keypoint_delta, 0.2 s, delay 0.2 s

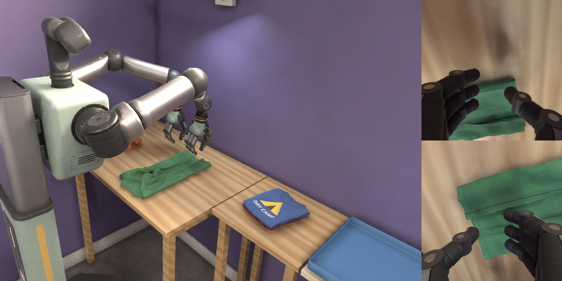R -22 698 1368, -8 100 3, -79 -4 -61, 33, tips 0 -26 145, 23 24 147, 0 25 147, -23 24 147. L -133 698 1474, 3 100 -8, 87 1 49, 33, tips 0 26 145, 23 -24 147, 0 -24 147, -23 -24 146. Base. Camera 788, 3 43 90, 100 -6 0

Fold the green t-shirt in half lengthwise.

R539519497501501500499499489t500501500i500500500m500499500r500499500 L543520490486502504503499496t500500500i500499500m500499500r500500500 B500500500
